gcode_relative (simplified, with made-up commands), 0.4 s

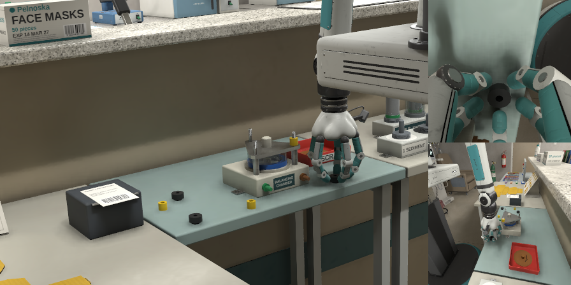R 459 -105 22, -1 0 -100, -62 78 1, 39, tips 0 -28 147, 26 -9 146, 16 22 146, -16 22 146, -27 -9 147. Base. Camera -678 972 532, 81 -53 -26, -56 -82 -6

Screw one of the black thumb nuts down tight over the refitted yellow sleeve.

G91 G1 X0.1 Y-0.2 Z-3.2 A0.0 B0.0 C0.0 S39.5
